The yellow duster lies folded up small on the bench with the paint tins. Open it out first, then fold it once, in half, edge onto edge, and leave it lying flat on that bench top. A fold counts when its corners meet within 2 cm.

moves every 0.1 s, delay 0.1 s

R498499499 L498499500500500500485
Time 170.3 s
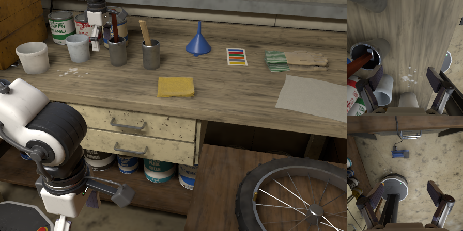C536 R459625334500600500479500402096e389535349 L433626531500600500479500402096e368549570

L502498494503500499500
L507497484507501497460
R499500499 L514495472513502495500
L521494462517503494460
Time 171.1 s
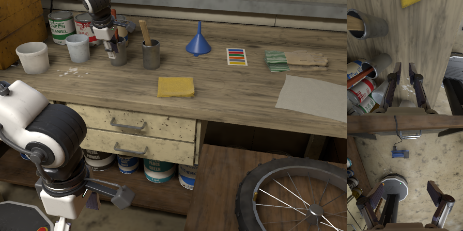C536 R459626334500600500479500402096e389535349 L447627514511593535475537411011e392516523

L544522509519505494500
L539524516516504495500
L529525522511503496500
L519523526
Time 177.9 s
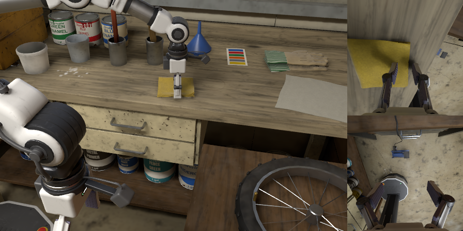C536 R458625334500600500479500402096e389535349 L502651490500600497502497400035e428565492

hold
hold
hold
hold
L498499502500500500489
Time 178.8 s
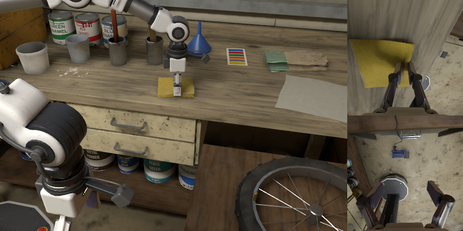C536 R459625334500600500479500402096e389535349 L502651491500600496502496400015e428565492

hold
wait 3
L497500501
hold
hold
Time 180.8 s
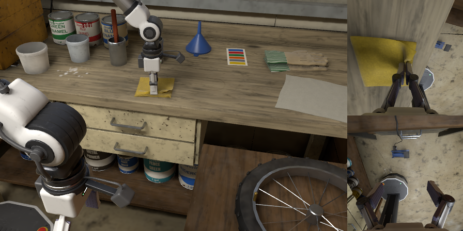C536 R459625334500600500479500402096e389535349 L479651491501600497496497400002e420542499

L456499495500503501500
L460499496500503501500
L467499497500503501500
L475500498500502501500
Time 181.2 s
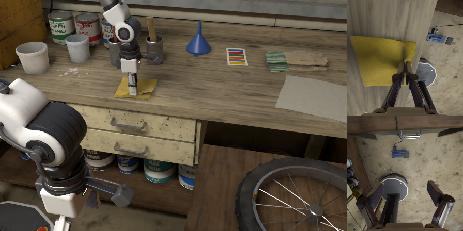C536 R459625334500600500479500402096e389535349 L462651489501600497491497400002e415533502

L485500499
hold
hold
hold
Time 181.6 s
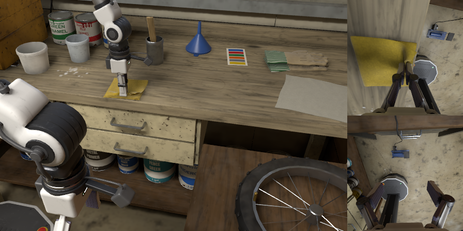C536 R459625334500600500479500402096e389535349 L455651489500600497490497401002e413531504

hold
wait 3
L500500499500503500500
L501500499500505500500
L501500499500505500500
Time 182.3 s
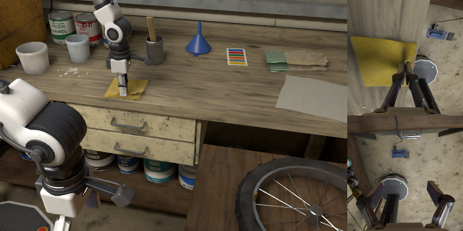C536 R459625334500600500479500402096e389535349 L456651489500600497489497401002e413531503

L501498500500504500500
L501489502502504499500
L501479504506503498500
L500470507509503498500
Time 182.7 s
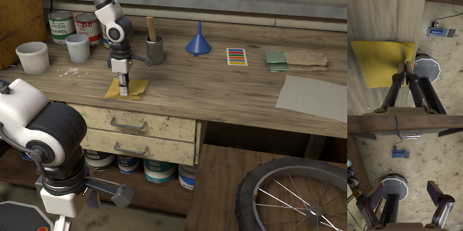C536 R459625334500600500479500402096e389535349 L457649489499600498482497402002e412530503

L500466511511503498500
L502468519511502498500
L504473526511501498500
L506478532511500498500
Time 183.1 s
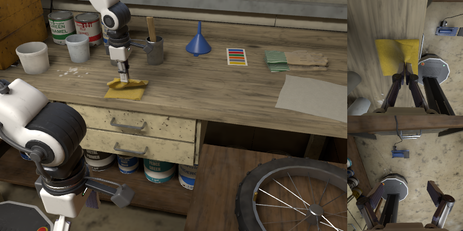C536 R459625334500600500479500402096e389535349 L457639492502600509479509403002e407522502

L507481535511500498500
L506485536511500498500
L506489536511500497500
L506498536511500497500
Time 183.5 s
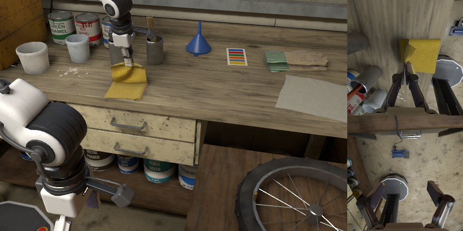C536 R459625334500600500479500402096e389535349 L460629507505597524479525405002e403520509

L506507536511499498500
L506514536511499498500
L505517535510500498500
L504520532509500498500
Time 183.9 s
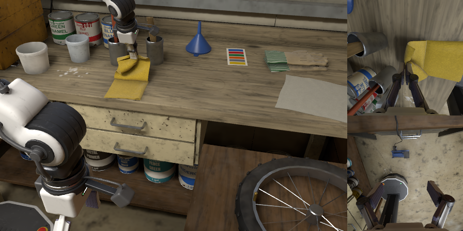C536 R459625334500600500479500402096e389535349 L463631522508592537480538410002e404525516

L504524529509500498500
L503527523508500498500
L502528518507500498500
L501525513506500498500
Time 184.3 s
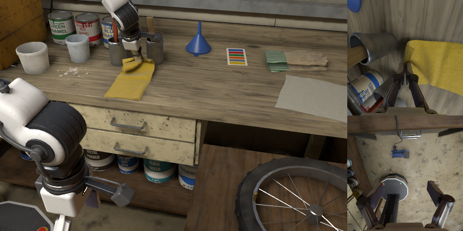C536 R459625334500600500479500402096e389535349 L465639533510588546481547414002e409533520

L500519510504500499511
L500509509
L500501509501500499508
L500497509
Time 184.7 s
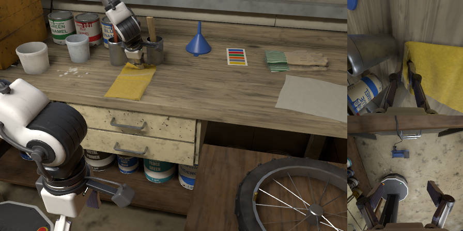C536 R459625334500600500479500402096e389535349 L466649539511584552482553417013e413540521

L501497509
L501498509
L500499507
L499499504
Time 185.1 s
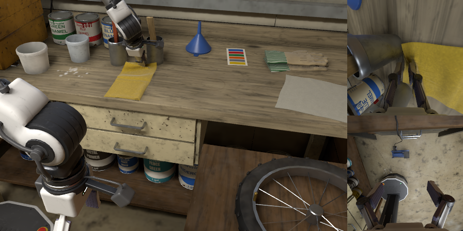C536 R459625334500600500479500402096e389535349 L467648543512584553482554418016e412540524

hold
hold
hold
hold
hold
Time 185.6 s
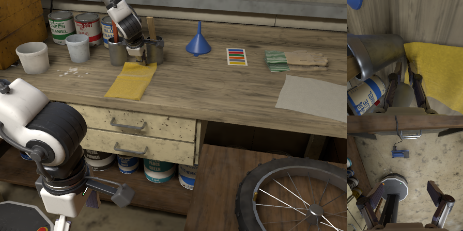C536 R459625334500600500479500402096e389535349 L467648544512584553482554418016e412541525

L499498499
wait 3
L497488496
L496478492499499500503
L491473484496493498500
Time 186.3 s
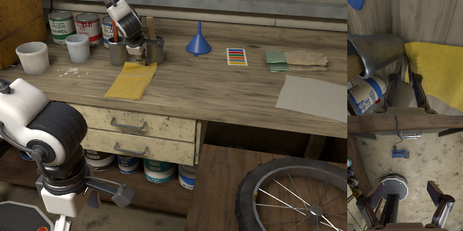C536 R459625335500600500479500402096e389535349 L467646543512584553482554418016e411540525

L486475476491486496505
L483479470488481494500
L481483467485478494504
L479485465484476494500
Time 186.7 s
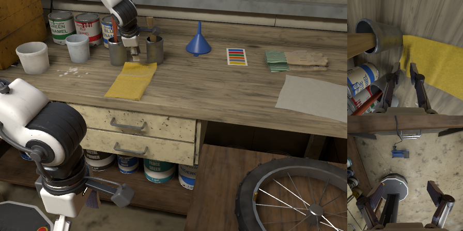C536 R459625334500600500479500402096e389535349 L462636533508590544503544410027e406531524

L479485465484475493503
L480489466486474494500
L481494467487474495500
L483501468489472496500
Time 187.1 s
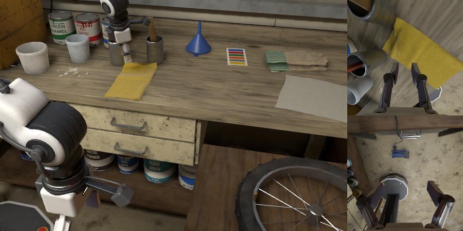C536 R459625334500600500479500402096e389535349 L454632519504596527538523410031e400523524

L484506471491472497500
L485509472491471498500
L484509471491471498503
L484508471492471498500
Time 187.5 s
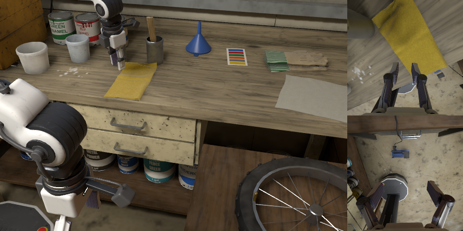C536 R459625334500600500479500402096e389535349 L449634508500599515571511430031e399521519

L484509471492471498500
L485509472492472498500
L486511475492473498500
L489515480494479499500
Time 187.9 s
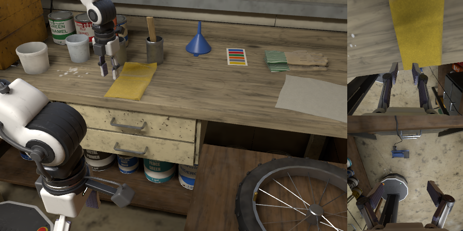C536 R459625334500600500479500402096e389535349 L443638496499600505592503462034e401520514

L492518486496486499500
L495520493497493499500
L497519498
L498513500
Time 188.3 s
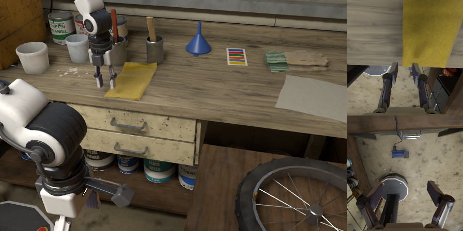C536 R459625334500600500479500402096e389535349 L441645491500600500598500479034e404522510

L499505500500500500500
hold
hold
hold
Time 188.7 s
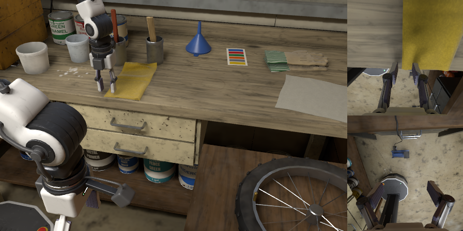C536 R459625334500600500479500402096e389535349 L441648491500600500598500479034e406524510

L499500500
L500502500
L500504500
L499505500
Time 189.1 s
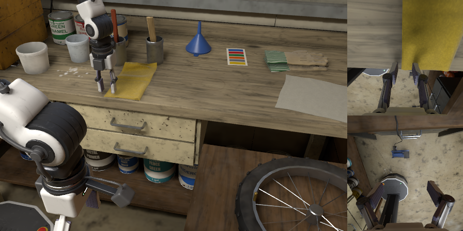C536 R459625334500600500479500402096e389535349 L441648491500600500598500479034e407525509

L499505499
L499505499
L498505500
L498506500
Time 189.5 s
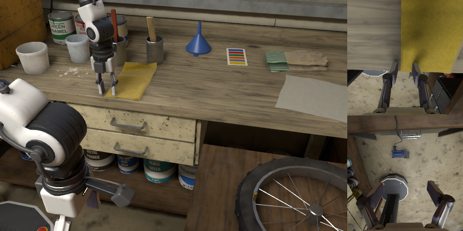C536 R459625334500600500479500402096e389535349 L441651491500600500598500479034e408526508

L498499500
hold
hold
hold
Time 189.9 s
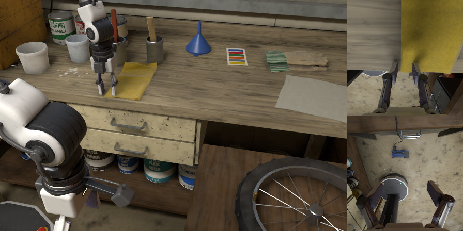C536 R459625334500600500479500402096e389535349 L441651491500600500598500479034e409527508

hold
hold
L500500500500500500491
L502500500500500500483
L503500499
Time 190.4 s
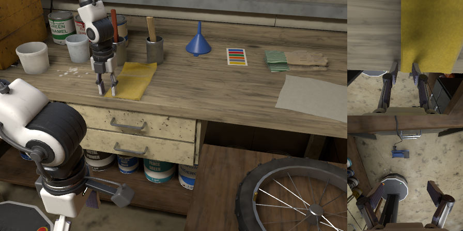C536 R459625334500600500479500402096e389535349 L442651491500600500598500479030e409527508

L503500499
L503499499
hold
hold
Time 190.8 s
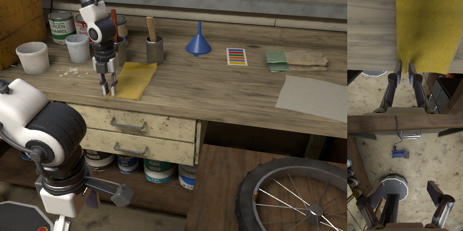C536 R459625334500600500479500402096e389535349 L443651491500600500598500479017e409527507

hold
L501500500500500500492
L503500499500500500492
L504500499500500500492
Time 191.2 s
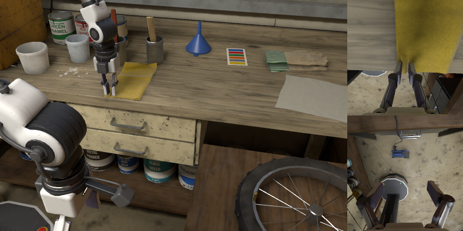C536 R459625334500600500479500402096e389535349 L444651491500600500598500479010e409527507

L504497499
L505488499501500502500
L506477498502500504495
L510468497
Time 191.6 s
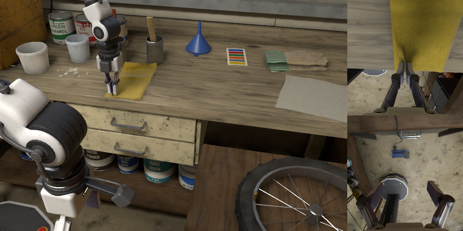C536 R459625334500600500479500402096e389535349 L446648490498600501598502479003e409527506

L516464496500500500500
L523466495499500497500
L528472494499500496500
L534478493
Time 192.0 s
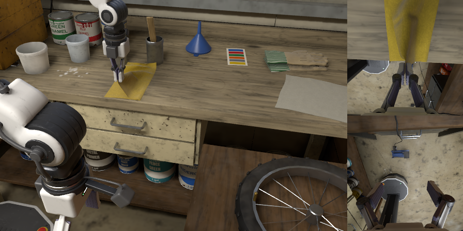C536 R458625334500600500479500402096e389535349 L454635488498600500598502479002e405521503

L538484492
L539492491500500499500
L539498491500500497500
L538506492499500496500
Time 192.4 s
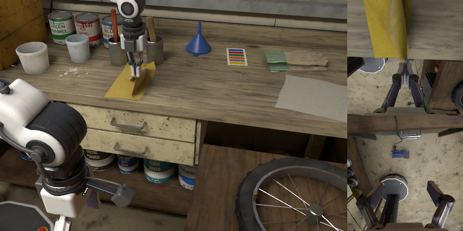C536 R459625334500600500479500402096e389535349 L468629486499600500598501479002e409524497

L537512493499500495500
L535519493499500494500
L532524494500500494500
L527528494500499495500
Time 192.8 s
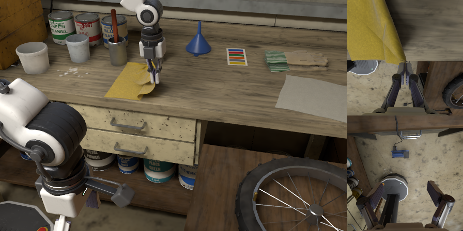C536 R459625334500600500479500402096e389535349 L485635482505600499598495478002e416534491

L522530495
L516527497499500497500
L513521498499500498511
L511512498500500498500
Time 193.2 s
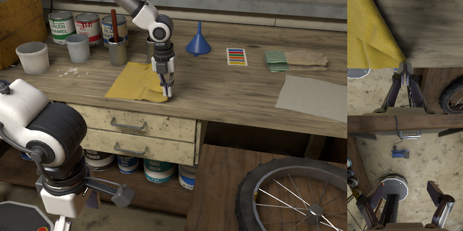C536 R459626334500600500479500402096e389535349 L494646480509600499597491479002e423547488

L512505498500500499512
L512501497500500499500
L513500497
L512499497
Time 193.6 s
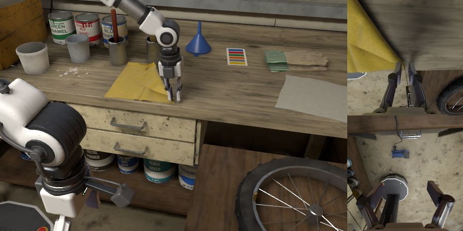C536 R459625334500600500479500402096e389535349 L499649480509600499597491479016e426554486

L510499497
L506499498
hold
hold
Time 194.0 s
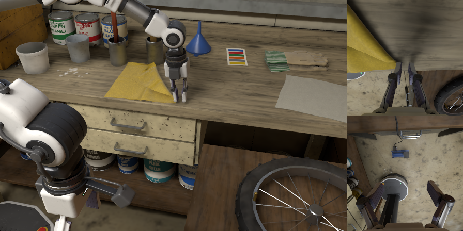C536 R459625334500600500479500402096e389535349 L504649478509600499597491479016e427560485

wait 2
L496488503
L491479507500500500504
L480475515500498501500
L468478524501496503507
